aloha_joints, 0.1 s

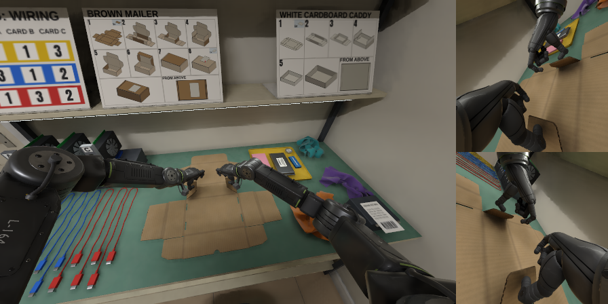R joints 45 28 -56 80 54 -42 -5, 609 -63 53, 15 14 -98, 71 67 21, 30, tips 12 10 91, 13 68 92, 5 36 62, -8 34 55, -18 33 50. L joints 95 21 -140 80 153 7 -41, 608 62 53, 15 -14 -98, -71 67 -20, 30, tips 12 -10 91, 13 -68 91, 5 -37 63, -9 -33 55, -18 -32 50. Torso joints 752. Base. Head -8 40. Camera 138 -13 631, 75 -11 -65, -14 -99 0
[1.650, 0.361, -2.450, 1.398, 2.665, 0.129, -0.716, 0.38, 0.012, -0.010, 0.091, 0.013, -0.068, 0.091, 0.005, -0.037, 0.063, -0.009, -0.033, 0.055, -0.018, -0.032, 0.050, 0.784, 0.484, -0.980, 1.395, 0.940, -0.726, -0.088, 0.37, 0.012, 0.010, 0.091, 0.013, 0.068, 0.092, 0.005, 0.036, 0.062, -0.008, 0.034, 0.055, -0.018, 0.033, 0.050, 0.752, 0.000, 0.000, 0.000, -0.145, 0.703]

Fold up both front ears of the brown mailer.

[1.574, 0.590, -2.175, 1.409, 2.452, -0.183, -0.876, 0.37, 0.013, -0.011, 0.091, 0.013, -0.068, 0.091, 0.005, -0.036, 0.062, -0.009, -0.033, 0.056, -0.018, -0.032, 0.051, 0.843, 0.590, -0.969, 1.407, 1.316, -0.799, -0.473, 0.37, 0.013, 0.011, 0.091, 0.013, 0.069, 0.091, 0.005, 0.036, 0.062, -0.008, 0.033, 0.055, -0.018, 0.033, 0.050, 0.751, 0.000, 0.000, 0.000, -0.145, 0.703]
